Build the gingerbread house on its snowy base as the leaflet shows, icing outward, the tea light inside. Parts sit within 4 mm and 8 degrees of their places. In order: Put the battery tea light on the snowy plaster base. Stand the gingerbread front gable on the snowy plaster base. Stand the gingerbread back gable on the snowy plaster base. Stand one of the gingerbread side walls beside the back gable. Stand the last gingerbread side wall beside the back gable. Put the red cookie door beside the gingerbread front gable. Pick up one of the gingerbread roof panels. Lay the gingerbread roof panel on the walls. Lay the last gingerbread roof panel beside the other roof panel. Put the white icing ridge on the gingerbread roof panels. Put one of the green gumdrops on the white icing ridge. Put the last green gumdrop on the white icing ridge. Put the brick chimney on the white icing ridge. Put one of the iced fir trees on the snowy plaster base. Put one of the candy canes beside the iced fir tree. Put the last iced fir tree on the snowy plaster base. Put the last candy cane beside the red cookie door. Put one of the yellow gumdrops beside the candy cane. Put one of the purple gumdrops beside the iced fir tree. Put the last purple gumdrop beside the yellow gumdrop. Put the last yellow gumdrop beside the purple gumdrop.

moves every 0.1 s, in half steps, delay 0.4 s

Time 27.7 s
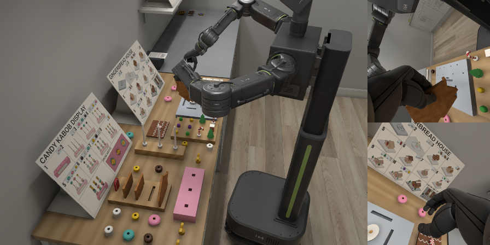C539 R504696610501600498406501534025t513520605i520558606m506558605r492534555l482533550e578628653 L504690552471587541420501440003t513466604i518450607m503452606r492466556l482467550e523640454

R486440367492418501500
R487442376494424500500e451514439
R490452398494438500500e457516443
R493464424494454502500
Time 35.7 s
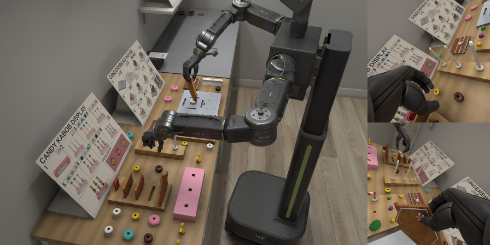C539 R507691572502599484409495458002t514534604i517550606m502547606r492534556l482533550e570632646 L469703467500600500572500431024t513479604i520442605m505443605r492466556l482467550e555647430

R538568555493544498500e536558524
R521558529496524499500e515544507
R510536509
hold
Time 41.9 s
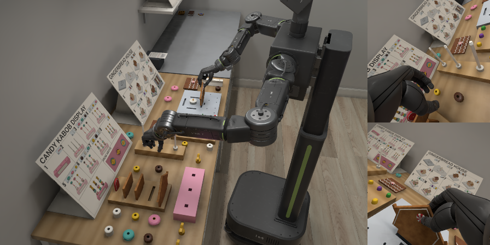C539 R521711593473593473404475508003t513534604i518550606m504548605r492534556l482533550e595657665 L469703467500600500572500431024t513479604i520442605m505443605r492466556l482467550e554648430

hold
hold
R503498501498500501500
R504502501
R503506501
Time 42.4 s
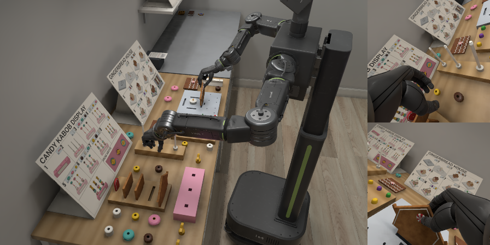C539 R521711593473592473404474508003t513534604i518550606m504548605r492534556l482533550e595657665 L469703467500600500572500431024t513479604i520442605m505443605r492466556l482467550e554648430

R503512501
R502512499
R504512499
R504508501
R503508501
R503508501
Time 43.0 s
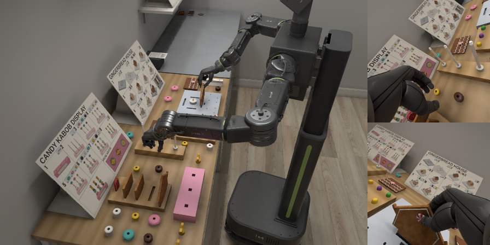C539 R521712593472592473404474509003t513534604i518550606m504548605r492534556l482533550e595658665 L469703467500600500572500431024t513479604i520442605m505443605r492466556l482467550e554648430

R503510501e495498498
R503510501e495498498
R503510501e497502499
R503510501
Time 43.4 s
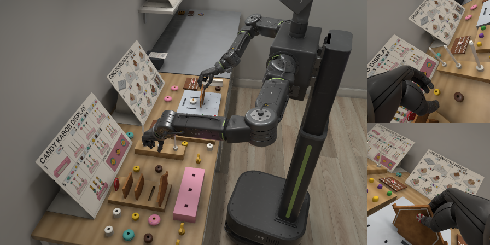C539 R521714593472592473404474509003t513534604i518550606m504548605r492534556l482533550e595660665 L469703467500600500572500431024t513479604i520442605m505443605r492466556l482467550e554648430

hold
R503502501
hold
hold
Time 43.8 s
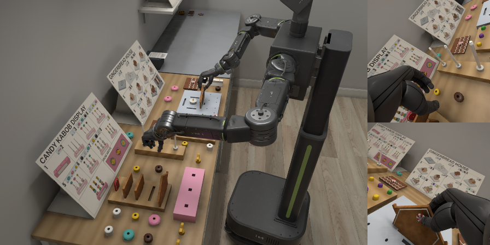C539 R521716593472592473404474508003t513534604i518550606m504548605r492534556l482533550e595660665 L469703467500600500572500431024t513479604i520442605m505443605r492466556l482467550e554648430

Rt501509497i500496499m499499500
R503500501t501500500i500499500m500499500
Rt500499500i500501500m500501500
Rt500499500i499502500m500501500
Rt500499499m500502499
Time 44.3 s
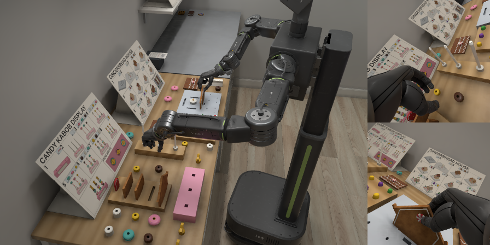C539 R521717593473592473404474509003t513534604i518550606m504548605r492534556l482533550e595661664 L469703467500600500572500431024t513479604i520442605m505443605r492466556l482467550e554648430

Rt500498500i499503500m500503500
Rt500494500i501504499m501505499
Ri502502499m501504500
Rm501502500
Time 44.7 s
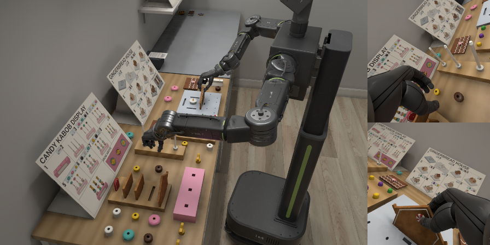C539 R521717593473592473404474509007t513531604i517552607m504550606r492534556l482533550e595661664 L469703467500600500572500431024t513479604i520442605m505443605r492466556l482467550e554648430

R505492502t500498500i502499499 L507494489500492500500
R508480506 L510490469500482500500
R510468518502500499500 L520484436500464500500
R511458532503500497500 L528480404500446500500
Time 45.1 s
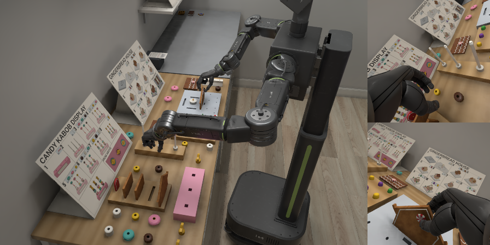C539 R521717593473592473404474509016t513526604i518555606m505554605r492534556l482533550e595661664 L469703467500600500572500431024t513479604i520442605m505443605r492466556l482467550e554648430

R506456561507500491500 L533486381500432500500
R500458591513500487500e540424524 L535498374500428500500
R490464618517502481500 L528516397498440501500e549504489
R484468632521502480500 L518534437498462501500e526506495
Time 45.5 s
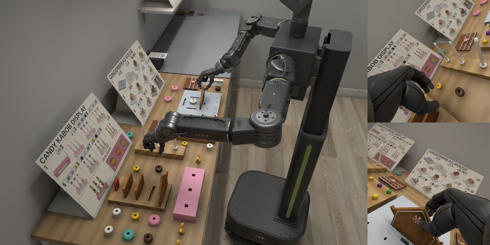C539 R522714594473592473404474508017t513525604i520554605m505554605r492534556l482533550e596659665 L470702461500600500581500441024t513479604i520442605m505443605r492466556l482467550e558648428

R480474638520502478500 L507536472
R479478641521502480500
R479482636521502480500 L502508499
R481486629521502480500
